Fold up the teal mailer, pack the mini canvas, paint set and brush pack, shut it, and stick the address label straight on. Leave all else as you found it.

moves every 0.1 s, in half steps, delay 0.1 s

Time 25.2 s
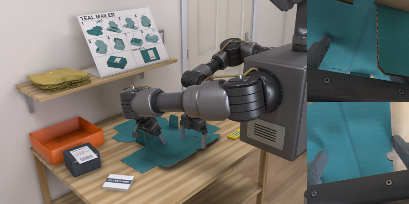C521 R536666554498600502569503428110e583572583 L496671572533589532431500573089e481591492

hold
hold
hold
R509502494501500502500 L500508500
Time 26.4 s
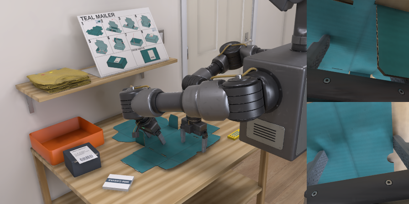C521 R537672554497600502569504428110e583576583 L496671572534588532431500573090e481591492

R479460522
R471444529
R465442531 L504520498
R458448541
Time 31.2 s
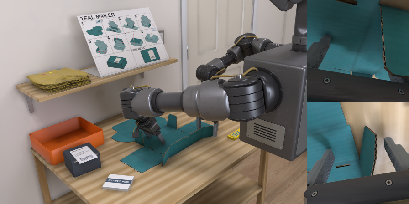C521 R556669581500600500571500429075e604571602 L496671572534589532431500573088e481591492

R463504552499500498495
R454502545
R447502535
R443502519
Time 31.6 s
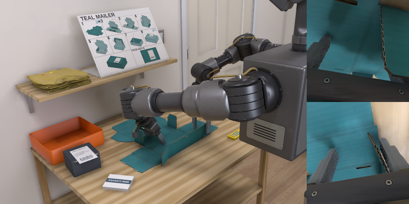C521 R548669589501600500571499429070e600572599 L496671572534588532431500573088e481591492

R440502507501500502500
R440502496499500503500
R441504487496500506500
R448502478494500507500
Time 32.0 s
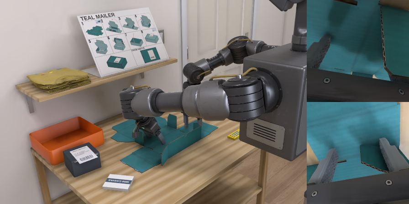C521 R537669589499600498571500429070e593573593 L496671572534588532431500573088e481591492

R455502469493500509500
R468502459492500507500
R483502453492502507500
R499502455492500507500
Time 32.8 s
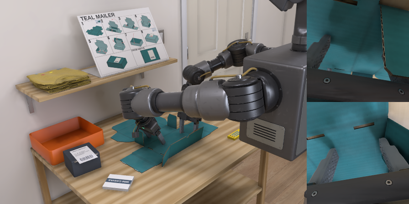C521 R533669575490599491571500429070e594576594 L496671572534588532431500573088e481591492

hold
hold
R503504497
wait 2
R480502499
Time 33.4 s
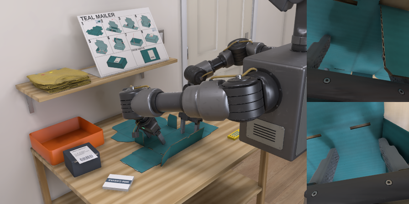C521 R534669575490599491570501429069e595575595 L496671572534588532432500573089e481591492

R458502498
R439502493499500498500
R436504487501500497500
R440506479
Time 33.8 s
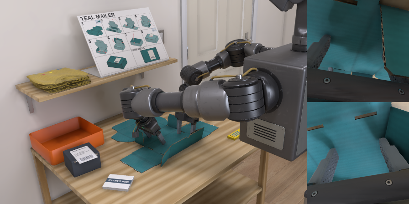C521 R526669574491599490571500429070e587576587 L496671572534588532432500573089e481591492

R447510476502500499500
R465512482
R484514493
R496514502
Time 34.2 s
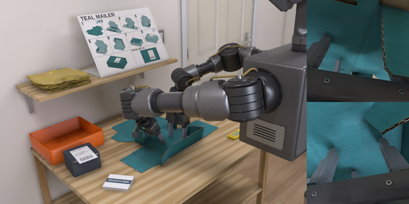C521 R518670570492599491571500429070e581578580 L496671572534588532432500573089e481591492

R500514504 L501512497498500501493
R499516503 L502472484494500507500
R499516503 L505426464487500512485
L511392437486498514500
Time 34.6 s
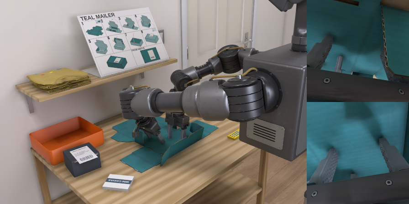C521 R518672570491599491571500429070e580579579 L496669570532590530432500573075e479587490

L520396412485498515492
L527418392485500515500e456430436
L533436385485500515491e463420442
L538454376482500514500e470416447
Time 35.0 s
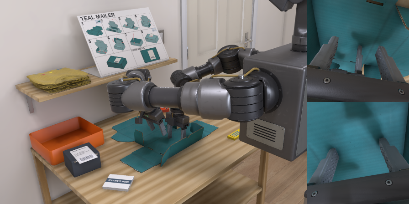C521 R518672570491599491571500429070e580579579 L500652556523594523431499572064e473578481

R498516501500500500500 L545470372482498514492e482424456
L549486370482500514500e488432466
L550510369482500514491e493460477
L549540381484500513500e501488497
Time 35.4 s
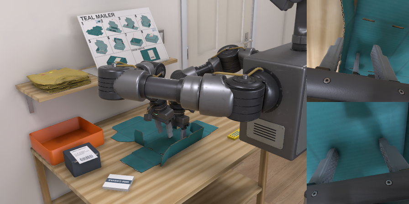C521 R518672570492599492571500429070e580579578 L509645530512598513430499572041e468562471

L544572396484498513492e509510522
L533602428482498514500e519540553
Re502510499 L520614459484500513500e526564563
L508586484489500509500
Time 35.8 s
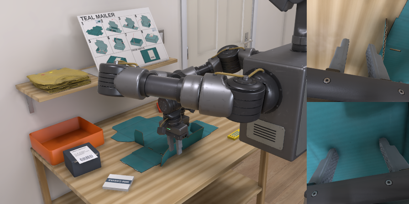C521 R518672570492599492571500429070e580579578 L517659512503600503430500571030e471568478

L501540493
L497508499
hold
hold
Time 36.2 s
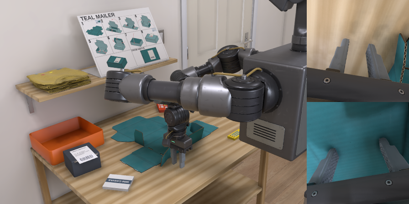C521 R518672570492599492571500429070e580579578 L517667510500600500429500571030e472572480

hold
hold
L495502504
hold
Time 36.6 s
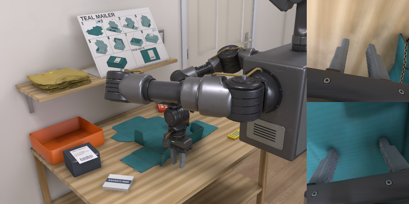C521 R518672570492599492571500429070e580579578 L517667510500600500430500571030e472572480

hold
L499502503
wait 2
L477504507500500500522
L456506514500502500540
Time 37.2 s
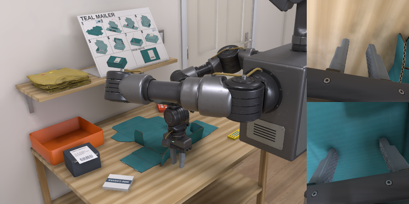C521 R518672570492599492571500429070e580579578 L517667511500600500430500571030e472572480

L443506523
L448504532
L458502545
L464500556
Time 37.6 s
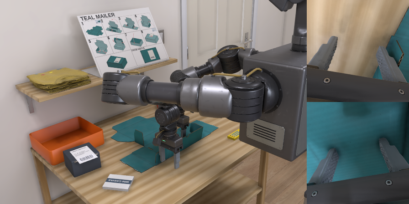C521 R518672570492599492571500429070e580579578 L507668516500600500430500572070e470572477

L476500562
L487502564
L502502562504500498500
L514502557507500495500
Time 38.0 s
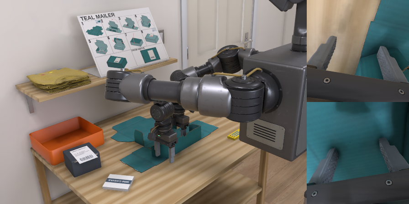C521 R518672570492599492571500429070e580579578 L504668526500600500430500572070e472572481

L526502552508500493500e514500523
L534502547508500493476
L534502540509500490500
L531502533511500489460
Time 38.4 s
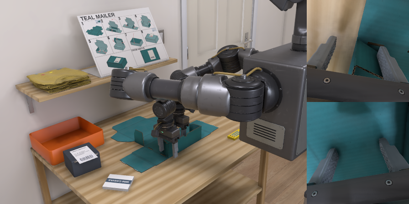C521 R518672570492599492571500429070e580579578 L510668535504600504430500571070e475572487

L519502525508500493460
L512502519505500496460
hold
L502502506500500500460
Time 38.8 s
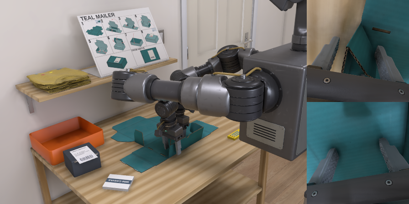C521 R518672570492599492571500429070e580579578 L514668539509599509430500571054e476574488

L498502501498500501460
L496502502500500500467
hold
hold
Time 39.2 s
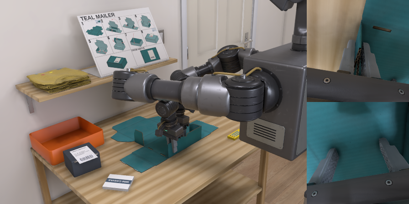C521 R518672570492599492571500429070e580579578 L514668540508599509430499571008e476574488

hold
hold
hold
hold
hold
L498502501499502498510
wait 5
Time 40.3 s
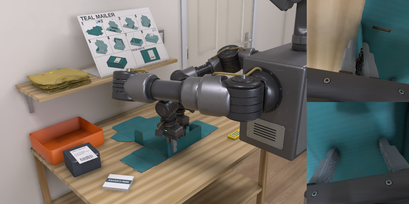C521 R518672570492599492571500429070e580579578 L514668540508599509430500571013e476574488

L498502501500500500520
L497500503
L497494503500500500528
L495472504
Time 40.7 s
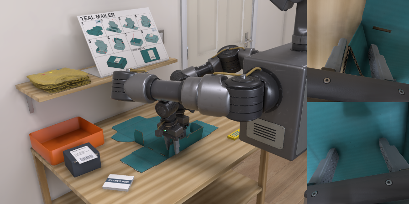C521 R518672570492599492571500429070e580579578 L514668539508599509430499571038e476574488

L494448502498500501515
L487420505499500503500
L477406514500500506507
L450414531500500511500e508428503
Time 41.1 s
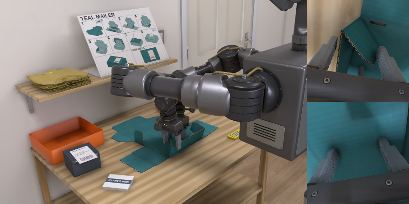C521 R518672570492599492571500429070e580579578 L513659540508599509430499571067e475568487

L427436549500500511508e513442512
L408468566500500511500e517468521
L400490573500500511507e521488530
L398514574501500513500e528504543
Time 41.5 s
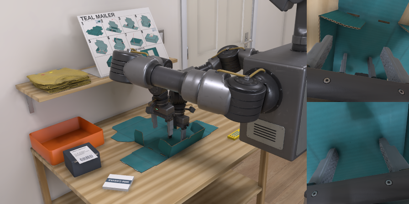C521 R518672570492599492571500429070e580579578 L501645547501600509430494571082e477557488

L400526573501498513507
L402542572501498513500
L409546567503500512500
L438536545
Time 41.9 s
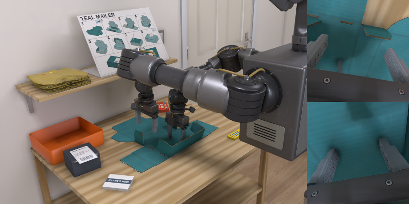C521 R518672570492599492571500429070e580579578 L483649561494599509430489571096e483559497

L470518521
L491506506501500502500
hold
hold
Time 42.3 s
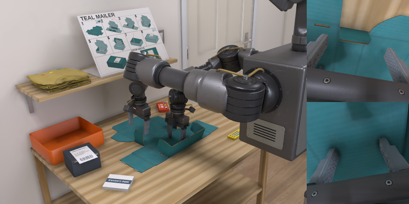C521 R518672570492599492571500429070e580579578 L475653566491599510431486571096e487563502

L499536503
L498564501
L499586498
L497580499
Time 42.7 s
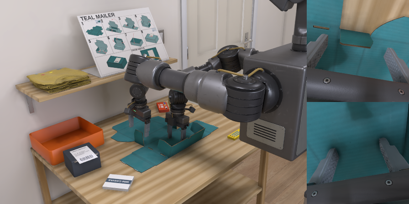C521 R518672570492599492571500429070e580579578 L475660566490599510431486571096e487569503

L502556495
L506524493
L508500493
L508492493
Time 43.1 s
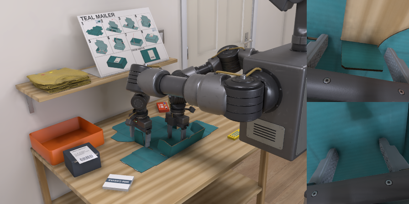C521 R518672570492599492571500429070e580579578 L476668565490599510431486571096e487574502

L507488491
L511486489
L514478486497498497500e492476490
L517470484493500494500e496472495
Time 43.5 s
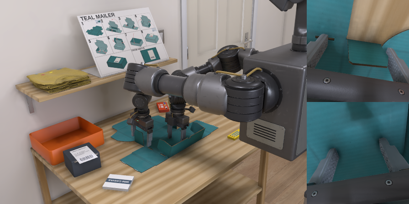C521 R518672570492599492571500429070e580579578 L478666563490599510431486571097e485572500

L523462478487500490500e498464501
L529460471483500485500
L533462465482500482500
L537468463480500478500
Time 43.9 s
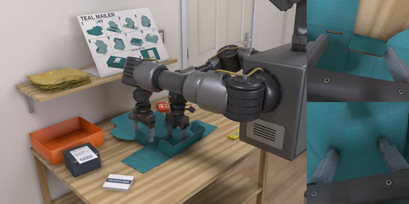C521 R518672570492599492571500429070e580579578 L482657559495600504430494571098e485564500

L542480459478500477500
L541488457476500478500e511484511
L543498457478500479500e510484509
L543508457480500482505e507488506
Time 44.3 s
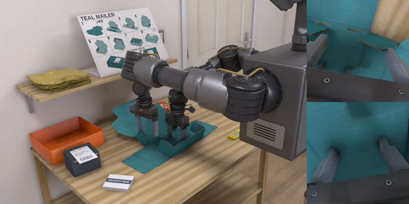C521 R518672570492599492571500429070e580579578 L488651554505600495430507571097e485561500

L539518458482500483500e500498500
L532524463485500485500e497510499
L527532470e494518496
L520536475e495526498
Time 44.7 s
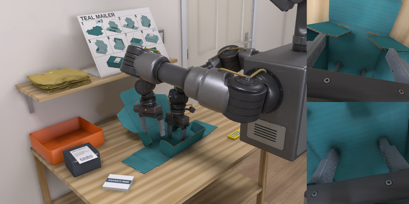C521 R518672570491599492571500429070e580579578 L495650546512599488431517570102e484558498

L512536482
L503536490
hold
hold
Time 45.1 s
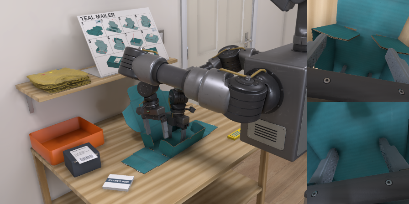C521 R518672570491599492571500429070e580579578 L497651544512598488431517570100e483558497

L501530497489496489497
L505528496488494487493
L508526493488494487500
L507522491489496489500
